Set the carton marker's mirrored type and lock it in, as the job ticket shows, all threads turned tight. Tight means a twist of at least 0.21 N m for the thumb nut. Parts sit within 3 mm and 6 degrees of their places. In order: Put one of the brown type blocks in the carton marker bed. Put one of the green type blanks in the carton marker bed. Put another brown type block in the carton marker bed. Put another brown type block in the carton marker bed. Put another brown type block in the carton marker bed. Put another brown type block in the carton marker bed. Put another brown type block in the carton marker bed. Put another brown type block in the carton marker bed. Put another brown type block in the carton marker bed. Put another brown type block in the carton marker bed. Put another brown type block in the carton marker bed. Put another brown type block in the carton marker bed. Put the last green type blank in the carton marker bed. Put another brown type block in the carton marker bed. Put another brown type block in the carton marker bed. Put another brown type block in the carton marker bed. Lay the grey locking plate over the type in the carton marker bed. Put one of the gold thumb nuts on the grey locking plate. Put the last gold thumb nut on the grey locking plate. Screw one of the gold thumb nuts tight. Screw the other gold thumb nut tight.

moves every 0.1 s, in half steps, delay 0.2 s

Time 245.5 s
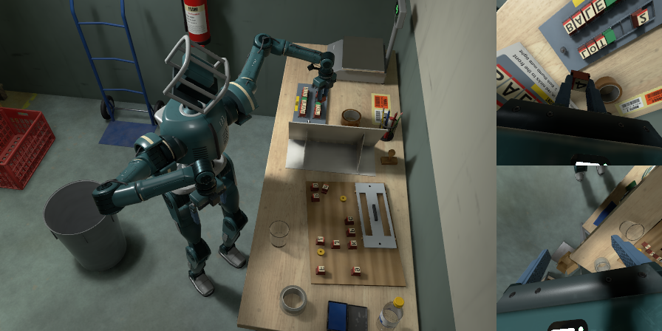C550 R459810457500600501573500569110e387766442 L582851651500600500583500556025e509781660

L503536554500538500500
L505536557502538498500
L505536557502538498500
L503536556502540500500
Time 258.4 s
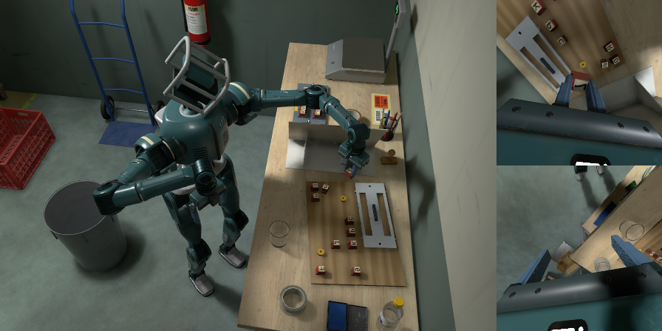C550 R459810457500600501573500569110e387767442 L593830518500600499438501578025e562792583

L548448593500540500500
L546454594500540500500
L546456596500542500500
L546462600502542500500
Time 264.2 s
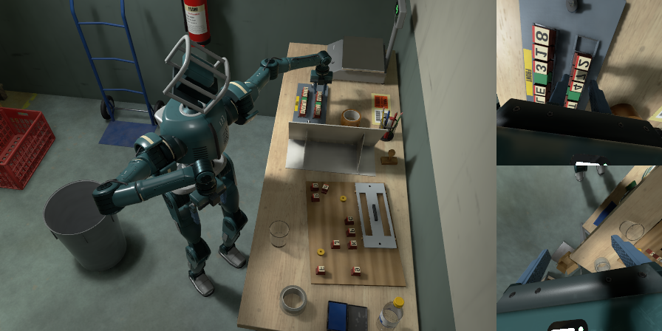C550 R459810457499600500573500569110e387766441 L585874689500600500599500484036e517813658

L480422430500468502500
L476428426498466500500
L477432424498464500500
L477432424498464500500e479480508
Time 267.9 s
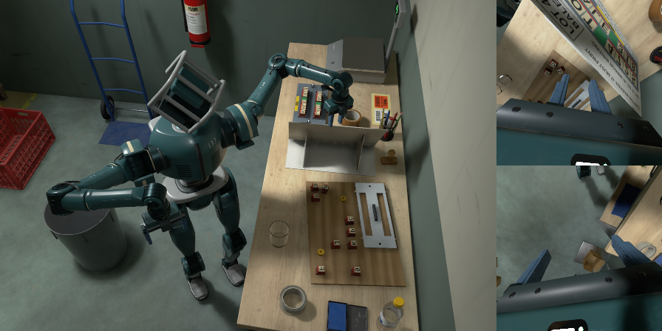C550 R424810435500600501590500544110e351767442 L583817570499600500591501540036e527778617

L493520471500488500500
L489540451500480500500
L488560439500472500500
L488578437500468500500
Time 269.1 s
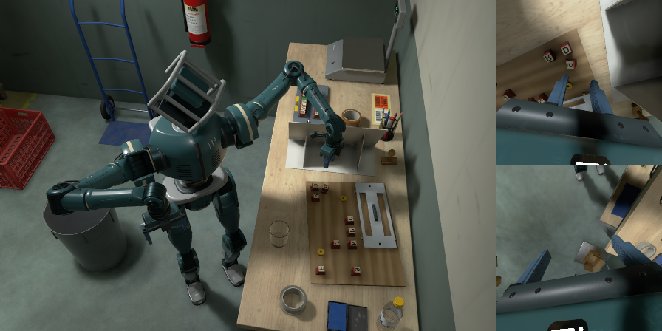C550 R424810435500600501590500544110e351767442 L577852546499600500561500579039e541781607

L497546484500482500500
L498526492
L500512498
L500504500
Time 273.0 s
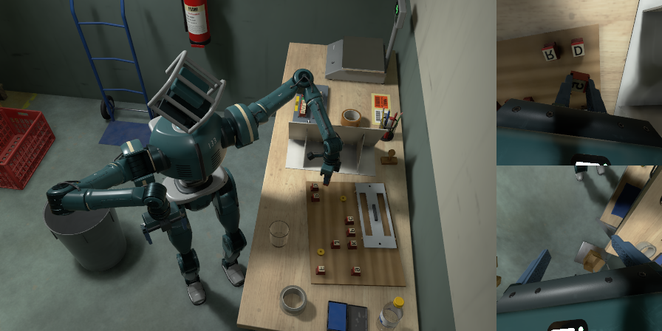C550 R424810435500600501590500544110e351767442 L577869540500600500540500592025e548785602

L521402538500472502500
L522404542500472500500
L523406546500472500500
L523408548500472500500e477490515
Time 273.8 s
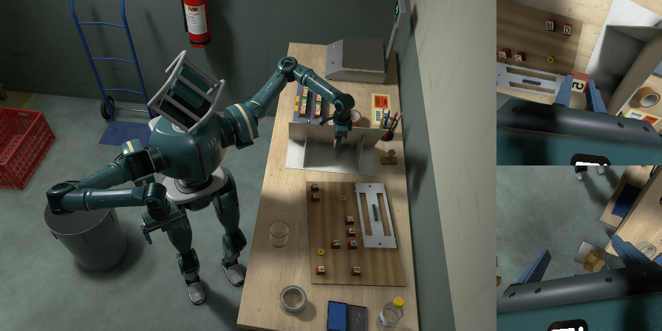C550 R424810435500600501590500544110e351766442 L585829556500600499503501600025e535777612

L515446540500482500500
L510464528500488500500
L505482515
hold
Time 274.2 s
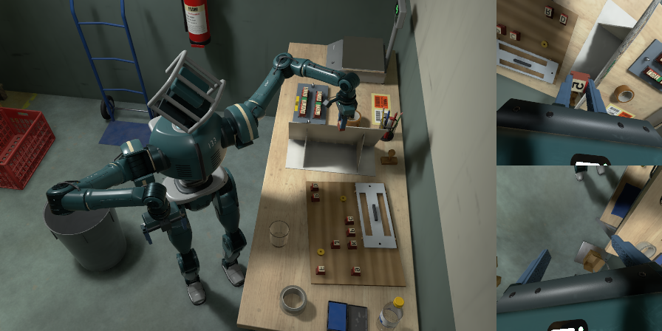C550 R424810435500600501590500544110e351766442 L589814567500600499486501599025e531774613

hold
hold
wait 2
L500502500
L502502500
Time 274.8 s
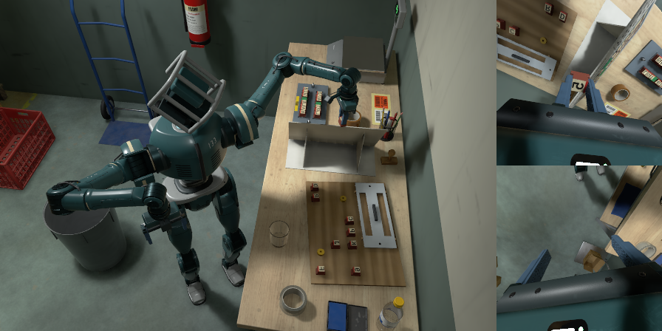C550 R424810435500600501590500544110e351766442 L589811569500600500484500599025e531773613

hold
hold
hold
B499501501
B495504507
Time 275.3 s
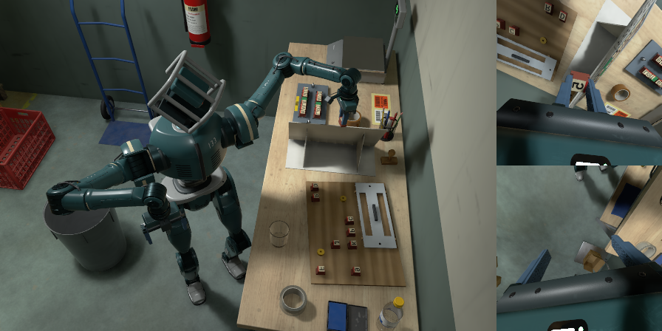C550 R424810435500600501590500544110e351766442 L590812569500600500484500599025e531773613

B488511519
B480519533
B472526545
B467529552
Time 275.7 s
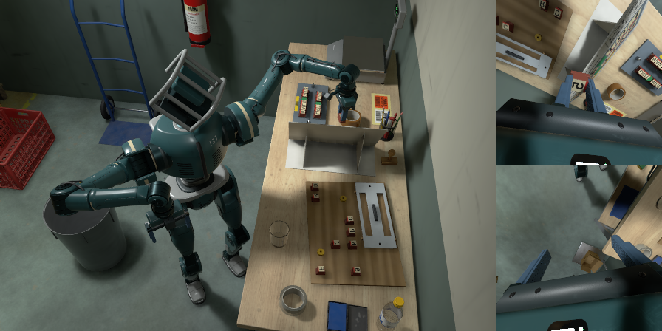C550 R429810438500600501588500547110e354766443 L589811577500600500480500598025e530773618

B465531556
B466530554
B469527549
B475522541
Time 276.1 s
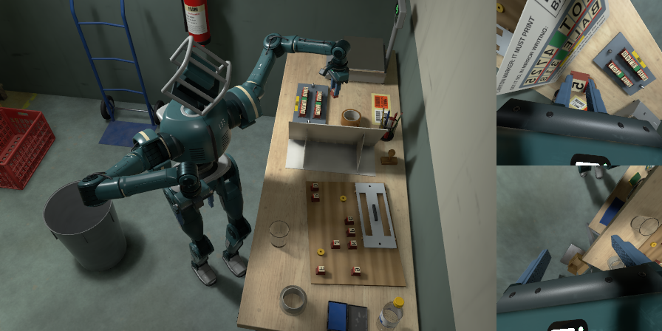C550 R449810458499600501580500560110e373766449 L586812620500600500465501594025e522773648

B483516528
B492508514
hold
hold
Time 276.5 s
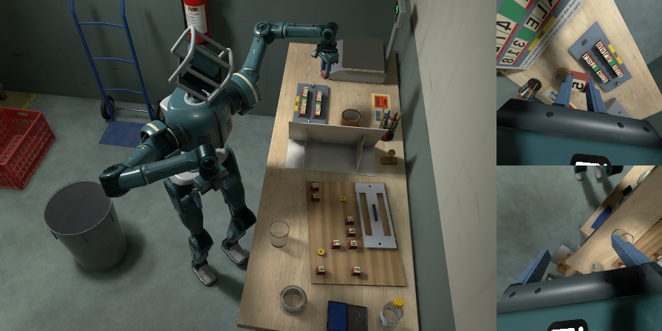C550 R461810473499600500573500568110e388766457 L580812649500600499456501590025e512773672

hold
hold
hold
hold
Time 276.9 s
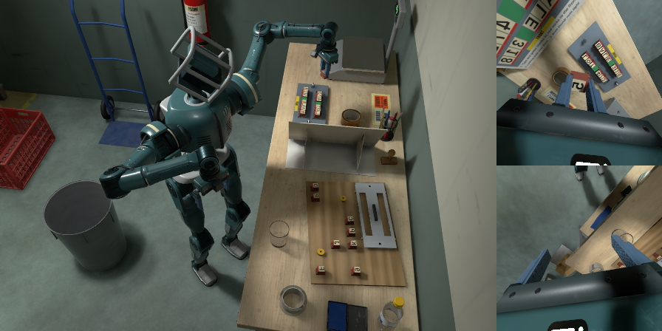C550 R461810472500600501573500568110e389766457 L580811648500600500456500590025e511773673

hold
L501512510500496500500
L504526524500488500500
L507544541500480500500
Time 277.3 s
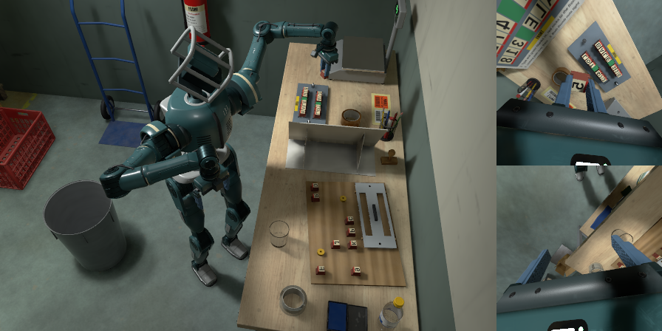C550 R461810472500600501573500568110e389766457 L580812648500600500455500590025e511773673

L508560553500474500500
L507572563500470500500
L509576569500466500500
L511578571500466500500
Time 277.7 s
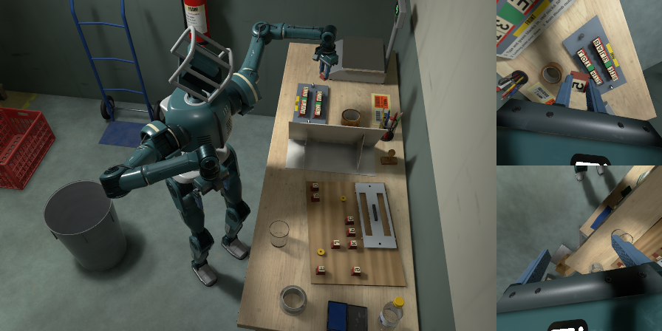C550 R461810472500600501573500568110e389766457 L581820655500600500444500583025e509775674

L511578571500466500500
L511578569502466500500
L511580571502466498500
L511580569500466498500
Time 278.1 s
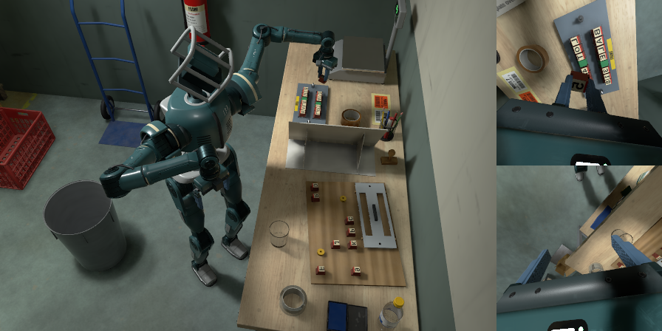C550 R461810472500600501573500568110e389766457 L584839672500600499424500565025e509778675

L509576569500466500500
L511576571500466500500
L511576571502466500500
L509574567502466500500
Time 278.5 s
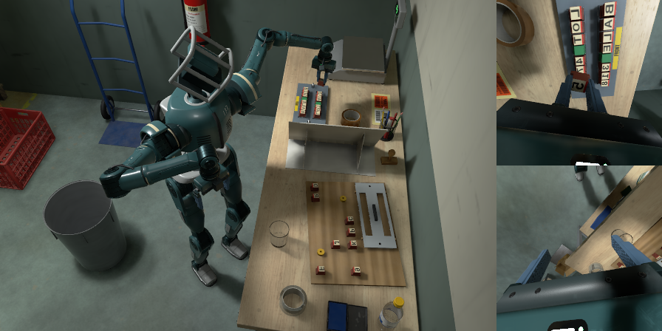C550 R461810472500600501573500568110e389767457 L586855687500600499410500544025e513783676

L509566561502470500500
L508550547500476498500
L506534531500484498500
L501518516
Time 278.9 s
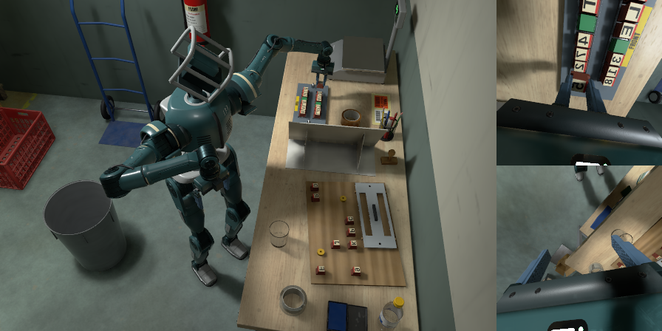C550 R461810472500600501573500568110e389767457 L587870700500600500403500522025e520791674

L500510504
hold
hold
hold
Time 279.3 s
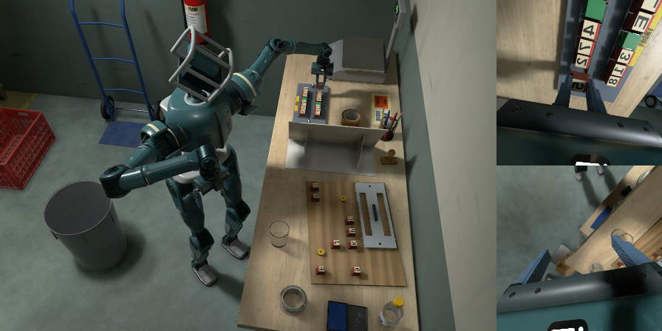C550 R461810472500600501573500568110e389766457 L588874703501600500402501517025e523795673

hold
hold
hold
L500498500
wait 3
L500514498500498502500
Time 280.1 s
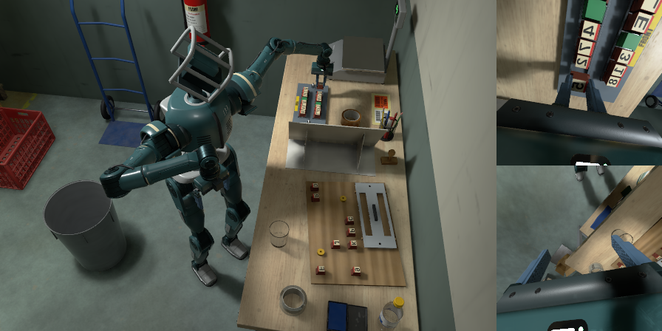C550 R461810472500600500573500568110e389766457 L588874703501600500402501518025e523795673

L498530498
L500540498
L500542500
L500534500
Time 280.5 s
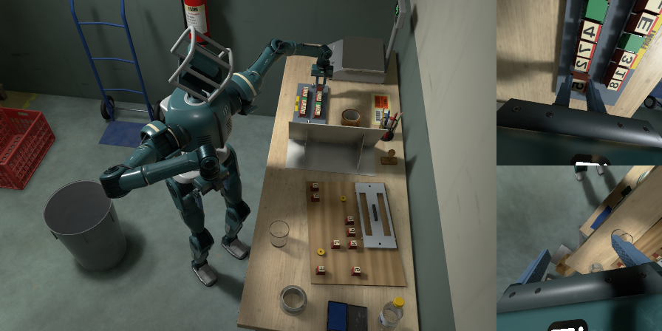C550 R461810472499600500573500568110e389766457 L588878703500600500401500517025e524796673

L500524502
L500512500
hold
hold
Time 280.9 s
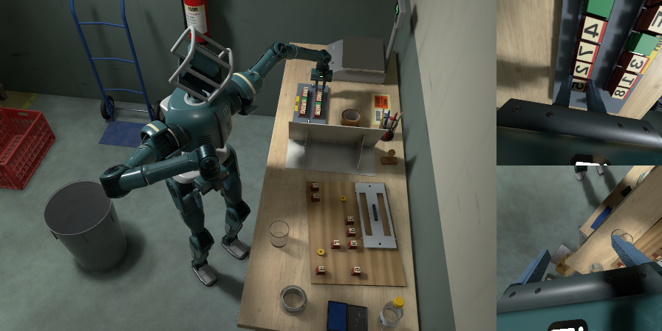C550 R461810472500600500573500568110e389766457 L588884703500600500401500517025e526799672

L500500500500500500511
hold
hold
hold
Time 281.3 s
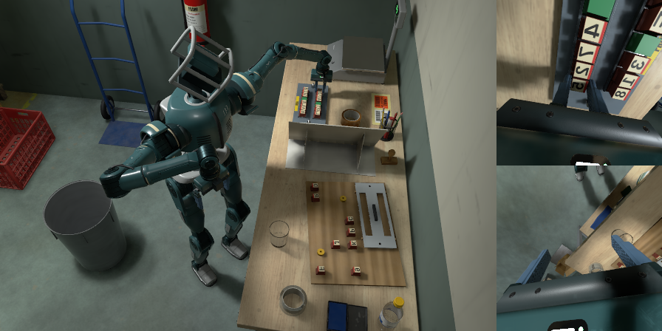C550 R461810472500600500573500568110e389766457 L588884703500600500401500517033e527799671

L500496500
L500482500
L500462500
L502436496
L505412490
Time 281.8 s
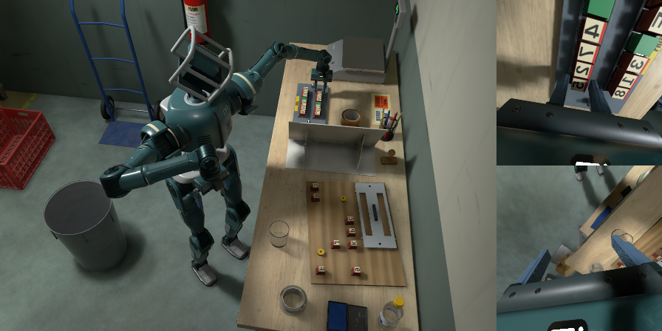C550 R461810472499600500573500568110e389766457 L588883703500600500401500517036e526799672

L514402475
L523400458
L530404446
L530406442
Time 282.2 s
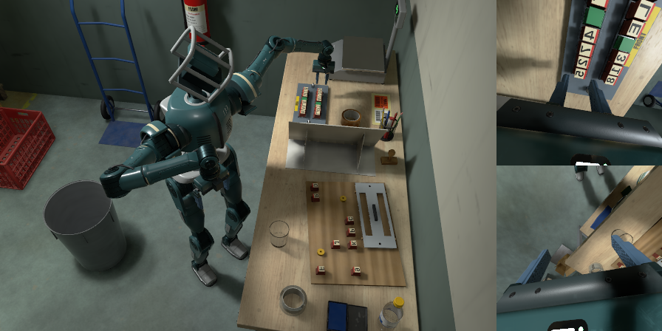C550 R461810472499600500573500568110e389766457 L589866701500600500401500517036e522791673

L532408442
L532408442
L535408440
L533410440
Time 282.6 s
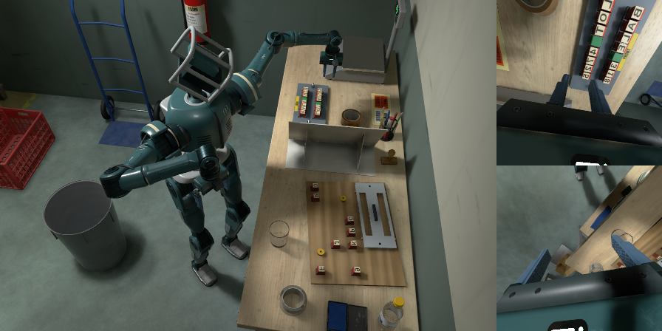C550 R461810472499600500573500568110e389766457 L595849691500600500401500517036e523785672

L532412444
L530420450
L523438460
L514460471
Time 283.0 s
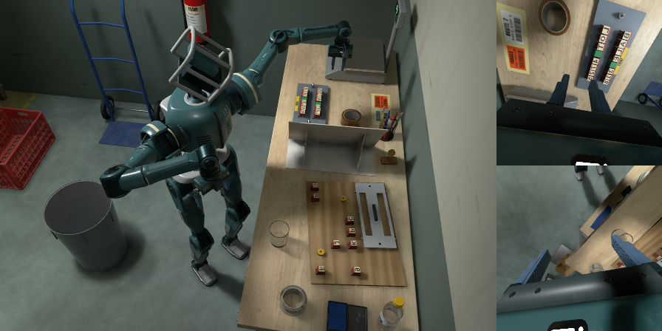C550 R461810472499600500573500568110e389766457 L602827677500600500401500517036e529781668

L507480485
hold
hold
hold
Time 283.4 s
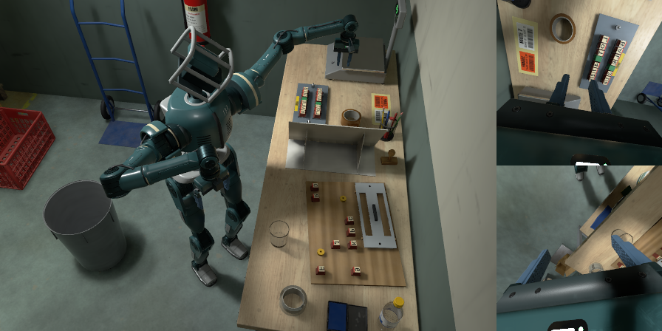C550 R461810472499600500573500568110e389766457 L606817671500600500401500517036e533780664

hold
B501499499
B504496491
B511490476
B519482459
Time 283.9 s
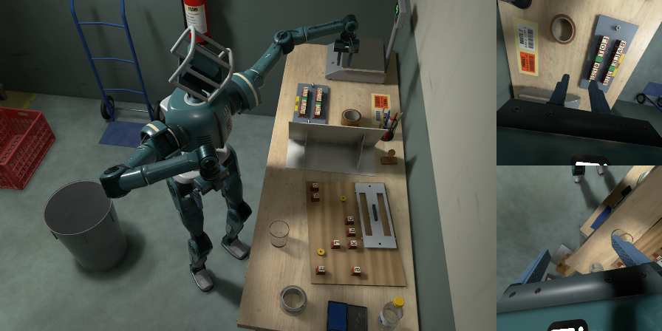C550 R461810472500600500574500568110e389766457 L606817670500600500401500517036e534780664

B526475445
B530471435
B532469429
L500498502500498500500 B532469429
